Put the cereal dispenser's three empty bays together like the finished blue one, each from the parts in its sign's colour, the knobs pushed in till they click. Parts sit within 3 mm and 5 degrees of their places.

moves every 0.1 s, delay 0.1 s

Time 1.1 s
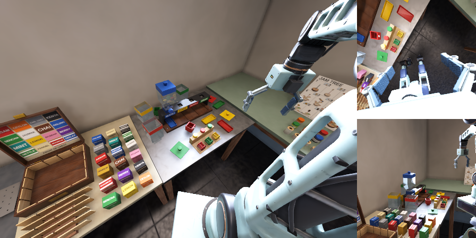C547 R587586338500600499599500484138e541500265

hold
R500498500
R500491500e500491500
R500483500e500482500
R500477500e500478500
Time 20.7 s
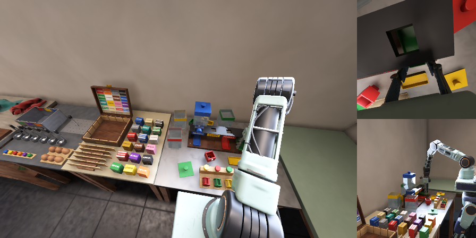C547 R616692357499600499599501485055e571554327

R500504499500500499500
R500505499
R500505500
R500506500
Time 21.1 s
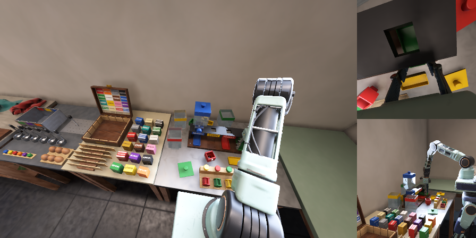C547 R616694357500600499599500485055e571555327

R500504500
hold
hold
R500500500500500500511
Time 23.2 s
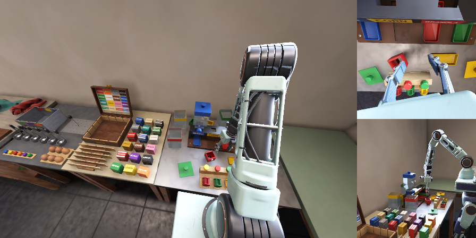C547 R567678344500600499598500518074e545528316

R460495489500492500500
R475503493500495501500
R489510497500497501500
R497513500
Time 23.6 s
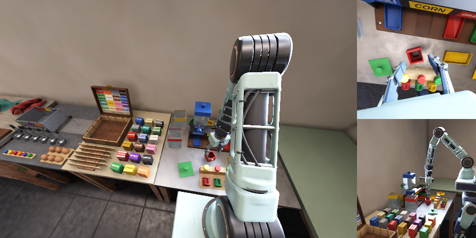C547 R555678341500600500597500526074e539525315

R500509501
R500503500
hold
hold
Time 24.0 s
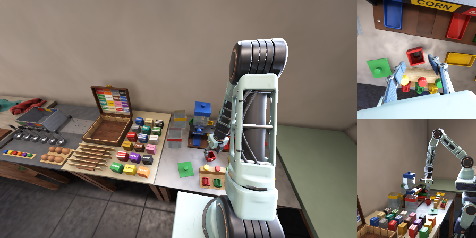C547 R554681341500600500596500527074e540528317

hold
R500510502
R499520503500501500500
R498524502
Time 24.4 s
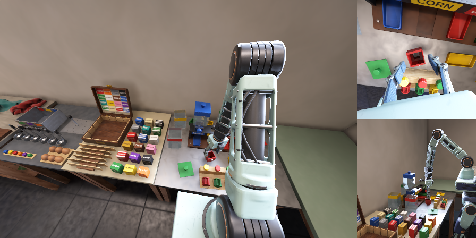C547 R554684341500600500596500526074e541529318

R499521500
R500512499
R500503500
hold
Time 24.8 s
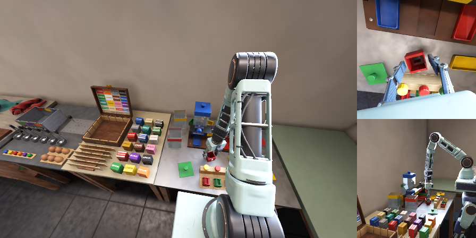C547 R554691341500600500597500526074e544536323

R500500500500500500475
R500500500
hold
hold
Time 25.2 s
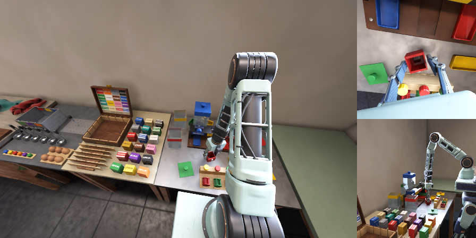C547 R554691341500600500597500526060e544536323

hold
hold
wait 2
R501487501
R504473503500501501500e489480484
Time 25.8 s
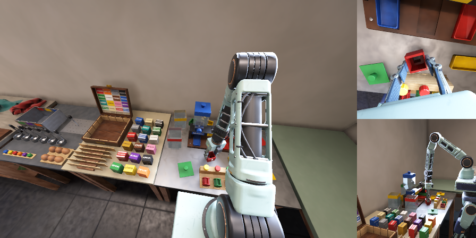C547 R554691341500600500597500526054e544536323

R514464511499504501500e489478482
R525462520499508502500e493483485
R533460526498510502500e496487488
R534459526498511501500
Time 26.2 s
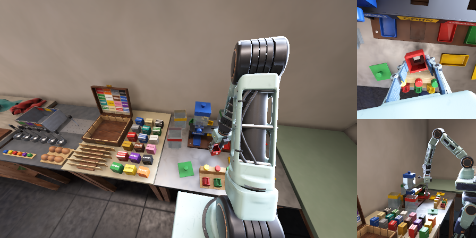C547 R562674348497600499598503517054e541527316

R534459526498511500500
R534459529499511500500
R535464534499511499500
R535472537500511498500
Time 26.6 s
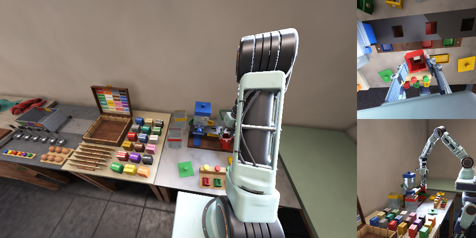C547 R577656360496600497600504501054e541524313

R532483540502510497500
R528493539503509497500
R519504527503506498500
R508512513
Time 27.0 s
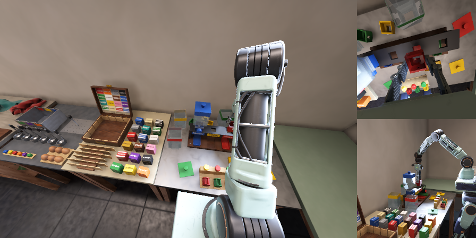C547 R590650376499600498599501486054e545530319

R502515505
R500514501
R500508500
hold
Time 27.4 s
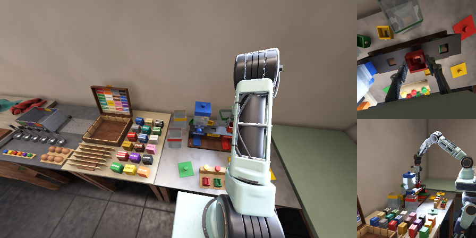C547 R592656378499600500599501485054e547535322

hold
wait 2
R500501500
R499503500500501500500
R499505500
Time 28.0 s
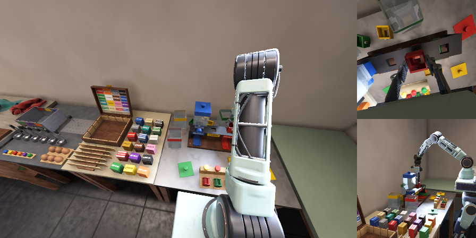C547 R592656378499600500599501485054e547535323

R500505500
R500504500
R500504500
R500505500
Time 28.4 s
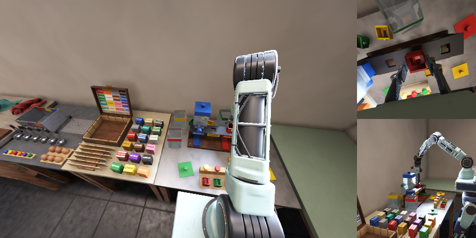C547 R591658378499600500599501485054e547536323

R500505500
R500504500
R500504500e497504503
R500505500
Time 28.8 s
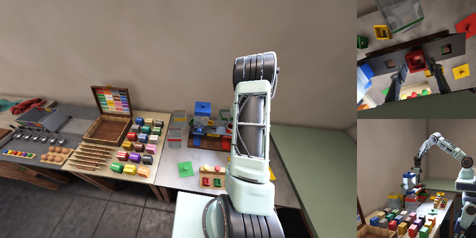C547 R591660378499600500599501485054e547537324

R500505500
R500505500
R500504500
R500503500
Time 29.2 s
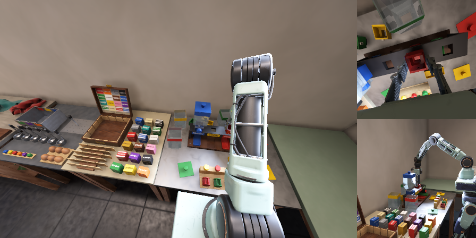C547 R591663378499600500599501485054e547539325

hold
hold
hold
R500500500500500500511
hold
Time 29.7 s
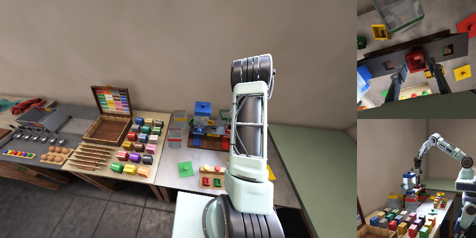C547 R591663378499600500599501485054e547539325

hold
hold
hold
hold
R499486500
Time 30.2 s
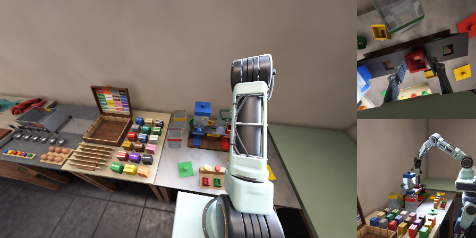C547 R591663378499600500599501485066e547539325

R499474498500501500508
R499474491500506501500
R499484480500514503500
R498494464501526506500
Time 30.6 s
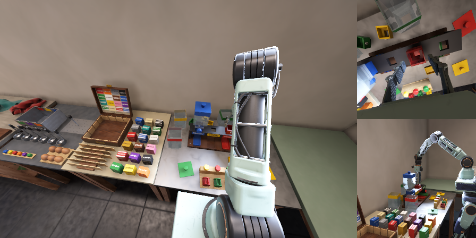C547 R591654374498600501597502474074e545532320

R497503451501536508500
R499515450500540506500
R500527457498542503500e499500500
R502538463496543500500
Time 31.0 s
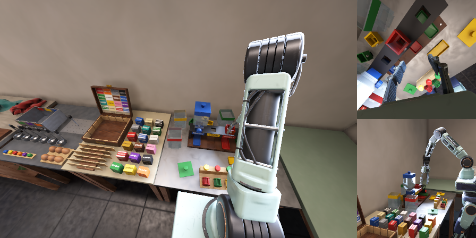C547 R590660354491599505565510425074e547526315

R503542468495543498500
R504542470495542497500
R503540471495540496500
R502535479496529497500
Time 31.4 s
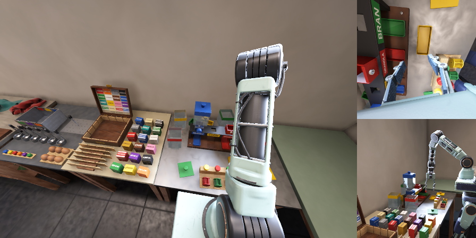C547 R591676341496600502514503401074e547533321

R501530487498518498500
R501522495499508499500
R500516498
R500509500
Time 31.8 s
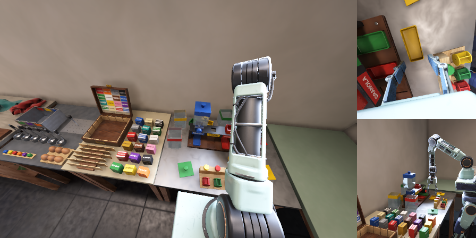C547 R591688337499600500489500401074e549541327

hold
hold
hold
hold
R500509501e501508505
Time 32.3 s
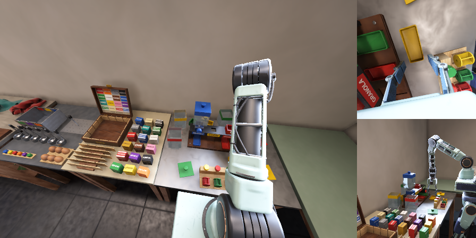C547 R591690337499600500490500401074e550543327

R500519502
R500522501500501499500
R500518500
R500510500
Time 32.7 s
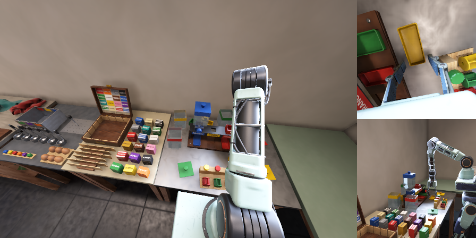C547 R591697337500600499489499401074e552548330

hold
R500500500
R500500499500500500476
hold
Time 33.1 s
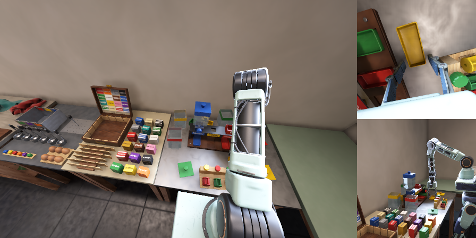C547 R591699337500600500489500401073e554550331

R500500500
hold
hold
hold
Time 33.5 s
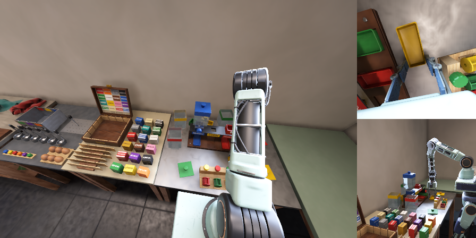C547 R591699337500600500489500401055e553550331

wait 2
R498487500500497500500
R495475501500492500500
R486473503500480499500
R476478505500467498500
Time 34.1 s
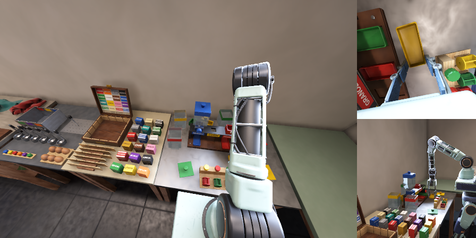C547 R590692337500600500499500400055e551545329

R471483505500461499500
R469486505499459500500
R467489506498458501500
R466491506498458501500e484489493
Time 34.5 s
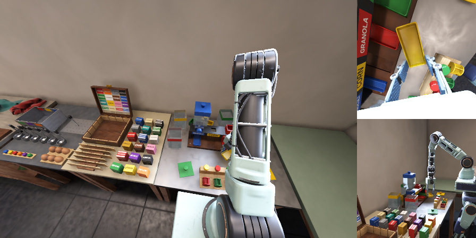C547 R575684340501600500563499422055e543534322

R468493505499460501500e487491493
R468495504500460501500e490491493
R472496505500465501500
R478497508500472501500
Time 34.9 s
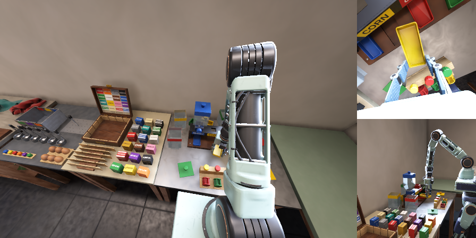C547 R561682342500600500596500471055e538530319

R490503520500484501500
R500509530501494500500
R505513536
R506513537
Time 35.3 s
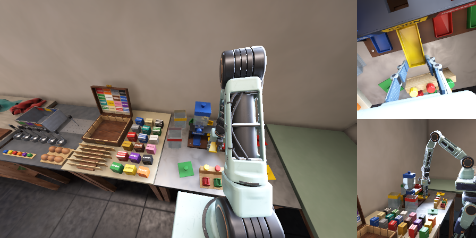C547 R559684351500600500599500486055e536533322

R505513532
R503512524
R502512515
R502511508
